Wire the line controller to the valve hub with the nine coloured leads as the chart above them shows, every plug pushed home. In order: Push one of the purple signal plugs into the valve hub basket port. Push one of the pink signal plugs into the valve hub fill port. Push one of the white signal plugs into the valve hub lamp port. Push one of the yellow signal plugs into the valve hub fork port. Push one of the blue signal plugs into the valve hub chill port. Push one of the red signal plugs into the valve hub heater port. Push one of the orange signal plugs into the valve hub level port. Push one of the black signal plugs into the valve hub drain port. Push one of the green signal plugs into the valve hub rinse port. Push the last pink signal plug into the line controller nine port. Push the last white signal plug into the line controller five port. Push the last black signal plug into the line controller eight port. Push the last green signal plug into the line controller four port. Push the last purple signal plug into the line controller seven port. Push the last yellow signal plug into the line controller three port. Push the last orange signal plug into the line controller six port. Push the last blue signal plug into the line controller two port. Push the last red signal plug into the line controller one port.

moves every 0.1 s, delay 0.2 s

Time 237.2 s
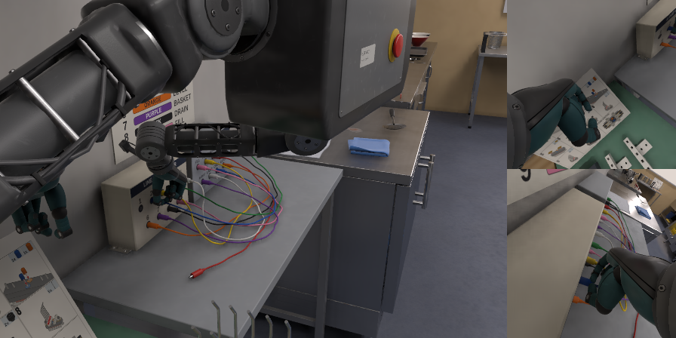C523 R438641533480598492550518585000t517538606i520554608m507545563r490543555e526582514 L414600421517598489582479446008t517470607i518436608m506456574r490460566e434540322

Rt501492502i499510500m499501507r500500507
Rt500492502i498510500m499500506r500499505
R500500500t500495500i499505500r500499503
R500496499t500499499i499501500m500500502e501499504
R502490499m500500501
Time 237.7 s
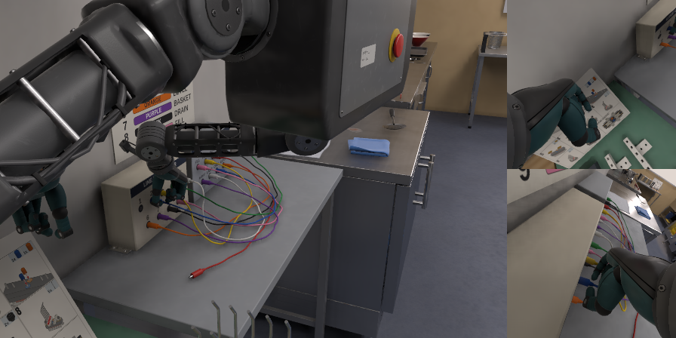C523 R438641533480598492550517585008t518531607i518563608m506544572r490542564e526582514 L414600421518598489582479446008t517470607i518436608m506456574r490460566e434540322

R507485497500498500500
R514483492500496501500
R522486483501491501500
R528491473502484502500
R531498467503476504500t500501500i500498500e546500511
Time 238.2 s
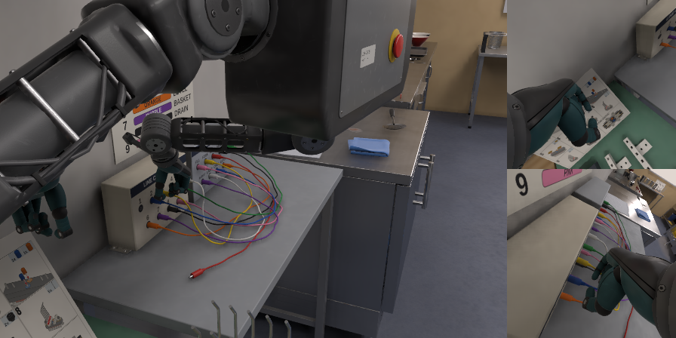C523 R442635531479597491546518587009t518530606i518564608m506544574r490540566e530582516 L414600421518598489582479446008t517470607i518436608m506456574r490460566e434540322

R531506464504471505500t500505498i501495498m500500498r500500499e549495515
R529512463504468505500t500502499i500498499m501500500r500500501e546491516
R527517462504467505500t500506498i501494498m500500498r500500498e541489515
R525521464504466505500t500499500i500499500m500500501r500500501e536487516
R523526466503466505500t501504499i501495499m500500499r500500498e531486515
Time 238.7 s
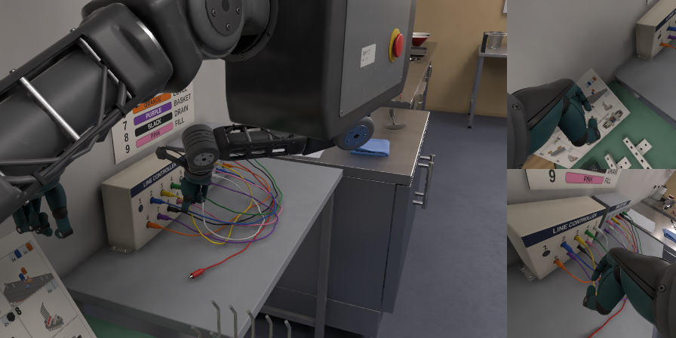C523 R457636513478597488501513599005t518533605i518561607m506544573r490540566e552581521 L414600421518598489582479446008t517470607i518436608m506456574r490460566e434540322

R520528470503467506500t500498502i500502502m500500502r500500501e524486515
R516531475503467506500
R511529483504469505500i499503501
R506525491503474504500
R502518497502483503500
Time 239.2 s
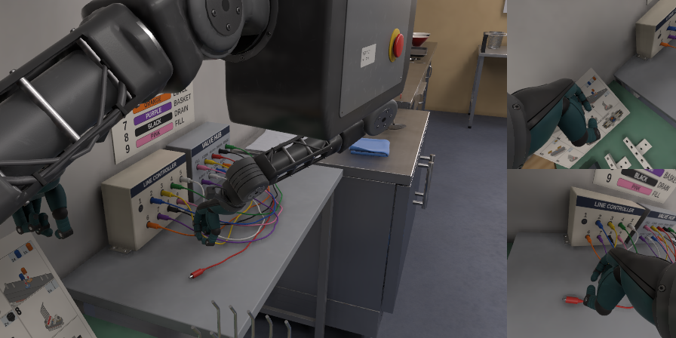C523 R467650498479596481445504583003t518534606i519560608m506543574r490540566e566575529 L415600421518598489582479446008t517470607i518436608m506456574r490460566e434540322

R501509500500492502500
hold
R500500500
R499500500500500500500
R499502500
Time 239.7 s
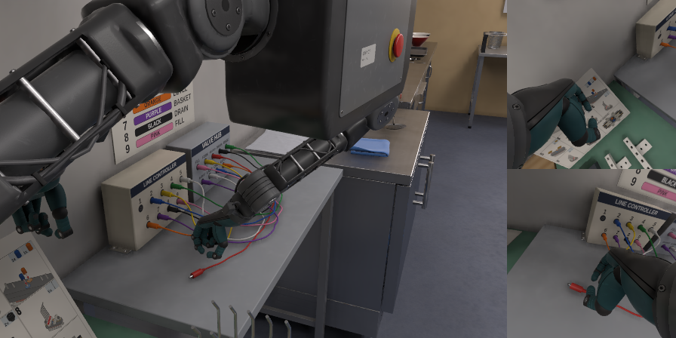C523 R468656496479595479429500570004t518533606i518561608m506544574r490540566e567573531 L414600421518598489582479446008t517470607i518436608m506456574r490460566e434540322

R497511498
R495521496
R495524496500501500500e490509490
R498520498
R499514501
R500509500t500505500i501495500
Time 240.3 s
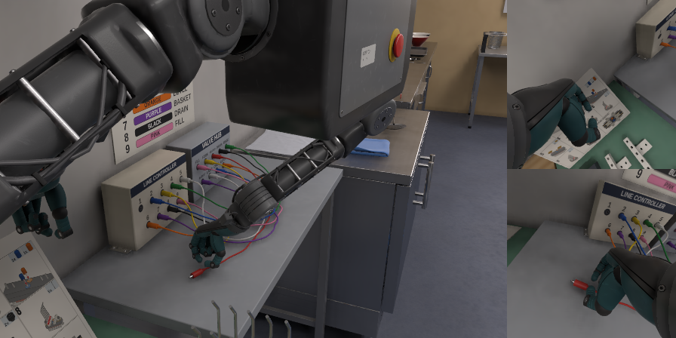C523 R466663495479596479429500570004t518533606i518561608m506544574r490540566e564575528 L414600421517598489582479446008t517470607i518436608m506456574r490460566e434540322

R500505500
R500502500
R500501501t500498500i499500500
Rt500501498i500496498m500500499r500500499
Rt501506495i502492495m500500497r500500497
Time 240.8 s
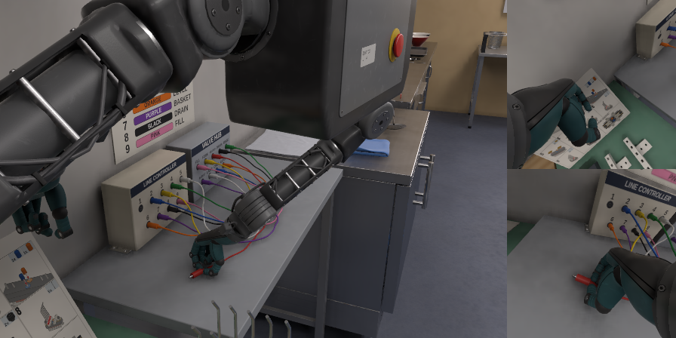C523 R466667495479596479429500571000t518537607i519557608m506544574r490540566e563577527 L414600421518598489582479446008t517470607i518436608m506456574r490460566e434540322

R500499500t500505497i501494497
R500496500t500504498m500500497r500500497
R500492500i500496499m500500497r500500497
R500488500m500500497
R500485500t501505498i501495498m500500497r500500497
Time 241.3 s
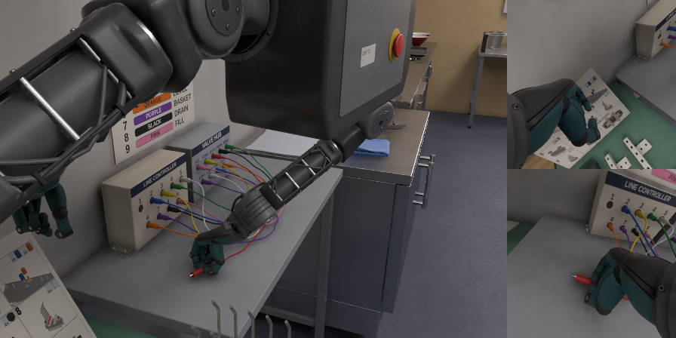C523 R466667495479596479429500571000t518537605i519555606m506544571r490540563e563577527 L414600421518598489582479446008t517470607i518436608m506456574r490460566e434540322

R500489500m500500497
R500495500t501506498m500500497r500501497
Rm500500497
hold
Rm500501498r500501499
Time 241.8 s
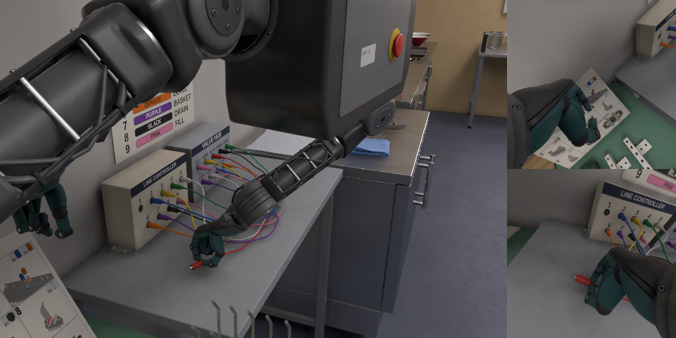C523 R466662495479596479429500571000t518537606i519554607m506544566r490541558e565575528 L414600421518598489582479446008t517470607i518436608m506456574r490460566e434540322

R500496500500502500500
R500489500499506499500
R499480502498513498500i501494497m500501499r500501499
R496473504497520497500e498504495
R493470508497525496500t501507497
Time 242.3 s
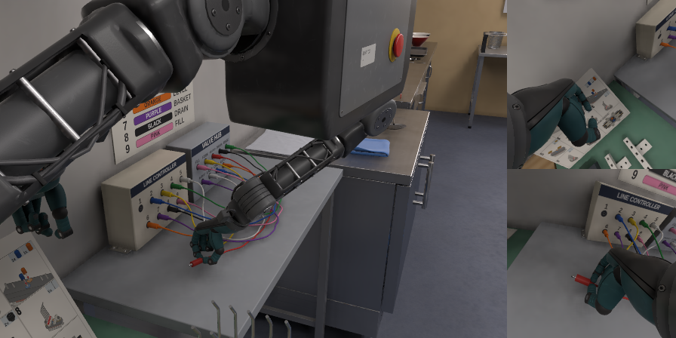C523 R466659495479596479433501575000t517537606i519554607m506545563r490542556e565575528 L414600421518598489582479446008t517470607i518436608m506456574r490460566e434540322

R489470511497527495500t501508496i501493496
R487474514497527495500t501509495i501492495
R484478517497527496500t501510495i502490495
R482483521497527496500t502511494i502489494e475512484
R479487523497527495500t502512494e470511484
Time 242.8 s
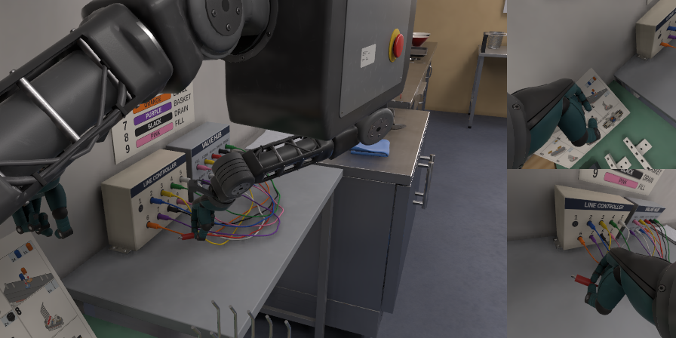C523 R462645500477596484472510595000t517538606i519554607m506545563r490543556e562579523 L414600421518598489582479446008t517470607i518436608m506456574r490460566e434540322

R477492523497527495500e465510483
R476496522497527495500t502512493i501489493
R476498520497526496500t502511494i500490494
R477500518497524496500t502509495i500491495
R480502514498520497500t502508496i500493496
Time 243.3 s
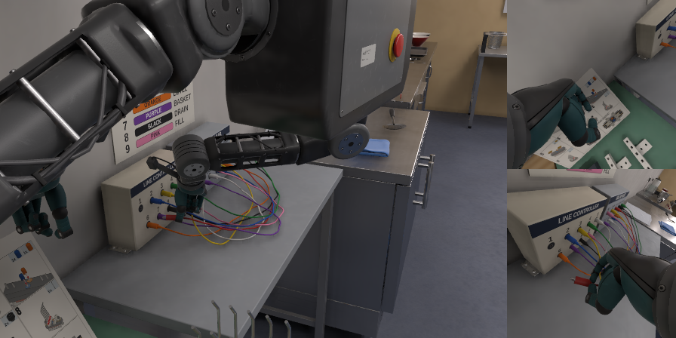C523 R453640511478597488515515598000t517538606i520553607m506545563r490543556e547584515 L414600421517598489582479446008t517470607i518436608m506456574r490460566e434540322

R483503511499515497500t502505498i497496498
R486502508499509498500t502507497i496495497
R487501507t502506498
R490500505500501500500t502506497
hold
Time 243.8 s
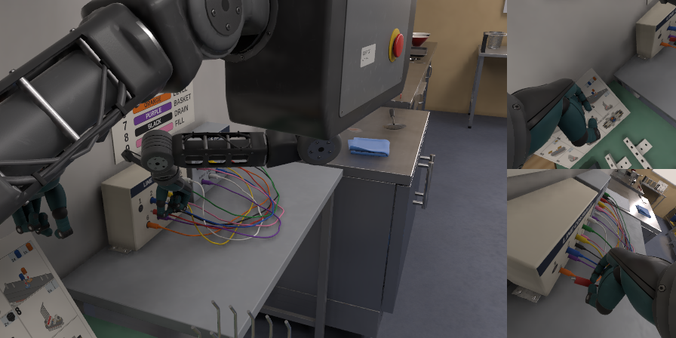C523 R442641518480597491546518587000t516538606i519554608m506545563r490543556e532585508 L414600421517598489582479446008t517470607i518436608m506456574r490460566e434540322

hold
hold
hold
hold
R495500503
R491501506
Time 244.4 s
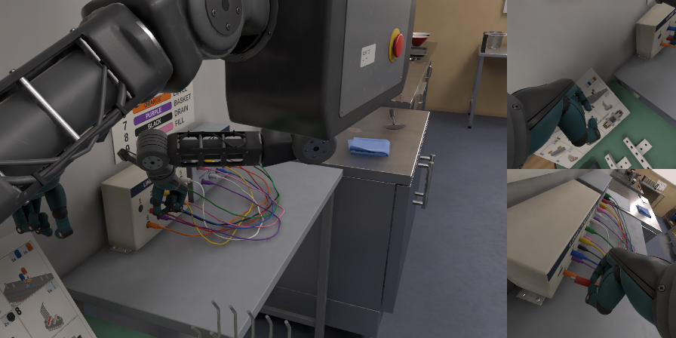C523 R440641519480597491546518587000t516538606i519554608m507545563r490543556e529585508 L414600421518598489582479446008t517470607i518436608m506456574r490460566e434540322

R489500506
R492500504
R493500503
R493500503e493497503
R492499501e492497503
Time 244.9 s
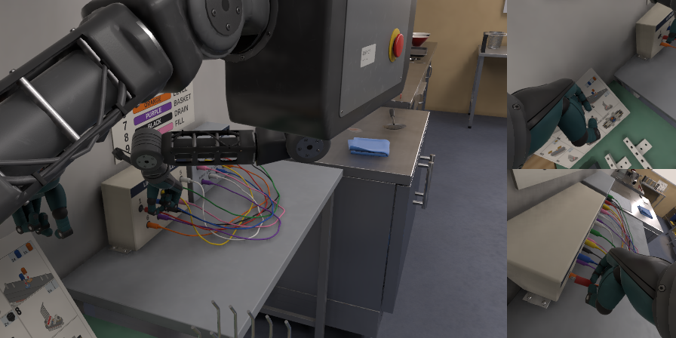C523 R437641521480597491546518587000t516538606i519554608m507545563r490543556e526584508 L414600421518598489582479446008t517470607i518436608m506456574r490460566e434540322

R492498500
R490496501t502507496i501493496
R488494502t503509496i502492495
R488494503t503510495i502490494
R489495503t503511494i502489493
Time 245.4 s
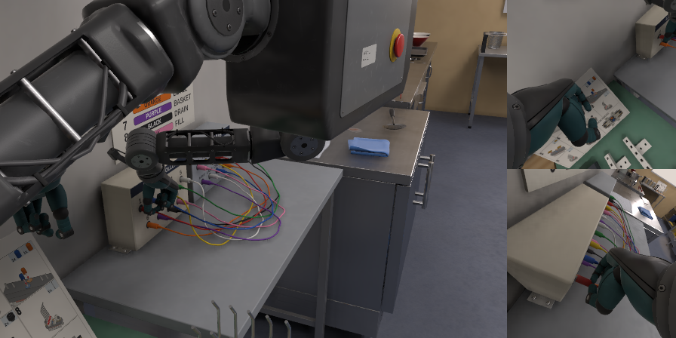C523 R434641521480598491546517587000t516538606i519554608m507545563r490543556e522583508 L415600421518598489582479446008t517470607i518436608m506456574r490460566e434540322

R489496503t502511493i501487492
R489496502t502512493
R488496503
R489497503
R492498503
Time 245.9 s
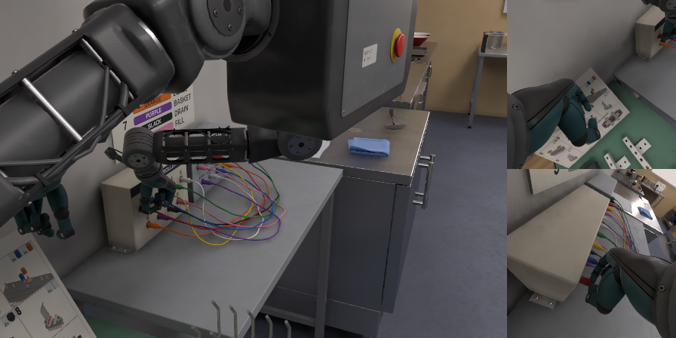C523 R433641521481598491547517587000t516539606i520555608m506545563r490543556e520582508 L415600421518598489582479446008t517470607i518436608m506456574r490460566e434540322

R495498502
R499499501
R502500500500500501500
R503501500
hold
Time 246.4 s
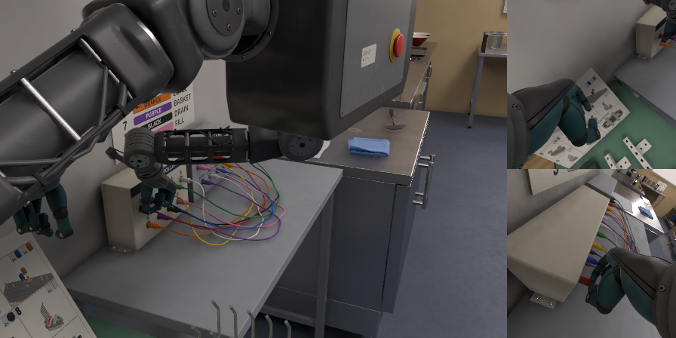C523 R433641521479597491546517587000t517539606i520554608m506545563r490543556e522583508 L415600421518598489582479446008t517470607i518436608m506456574r490460566e434540322

Rt502509495i501491495
Rt501510494i501490494
Rt502511494i501489493
R498499500t501507496i499493496m500500499r500501499
R494497501
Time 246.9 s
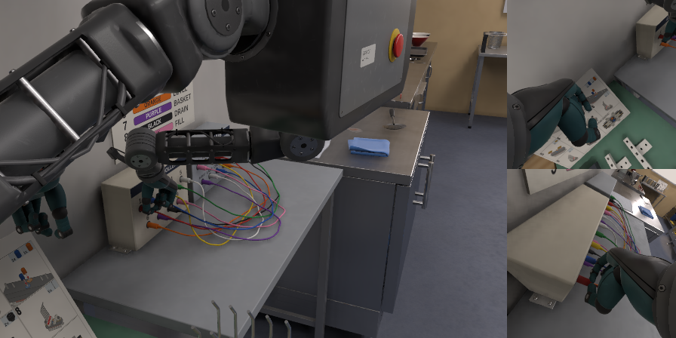C523 R434641522479597491546518587000t518538606i520554608m506545563r490543556e523583508 L414600421518598489582479446008t517470607i518436608m506456574r490460566e434540322

R491495501t501506497i501494497
R491495501i502493496m500500501
R492494501t502508496i502491495r500499501
R492494502t502509495i502490494
R492494503t502510495i501488493
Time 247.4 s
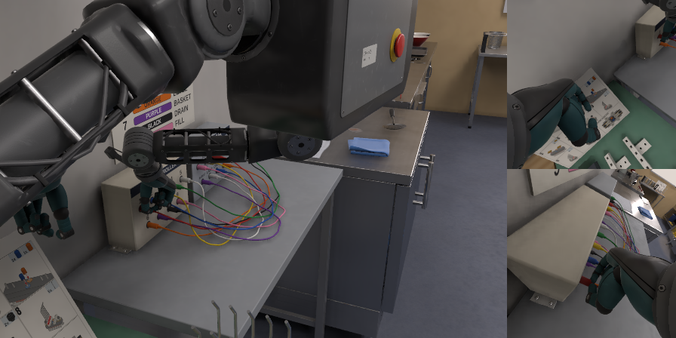C523 R433641521480598491547517587000t516538606i519555609m507545562r490544555e521582508 L415600421518598489582479446008t517470607i518436608m506456574r490460566e434540322

R492495504t503511494i502487492
R492496505t502512493i501486491
R492497505t503513492
R493498503i503486491
R492499502
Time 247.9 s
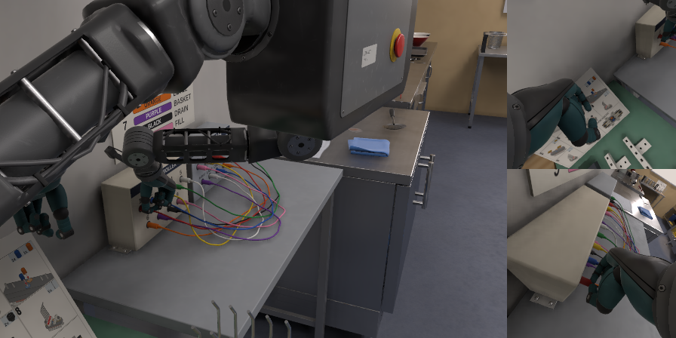C523 R433640522480598491547518587000t516539607i519555609m507545563r490543556e521582508 L415600421518598489582479446008t517470607i518436608m506456574r490460566e434540322

R492498501
R492497500
R491497501
R489496504
R490497504
R493498503
